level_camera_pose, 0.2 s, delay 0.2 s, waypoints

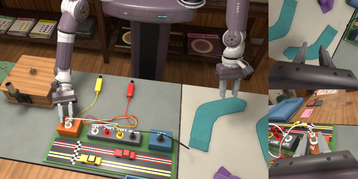R -283 804 487, 17 38 -91, -98 0 -18, 28. L 363 684 532, 10 92 -39, -99 8 -9, 36. Base. Camera 891, 0 78 63, 100 0 0
R429701372517538409402500482028 L591671383510592461401508491036 B500500500

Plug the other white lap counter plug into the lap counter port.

R429699375517537409402500482027 L591671383510591461401507492036
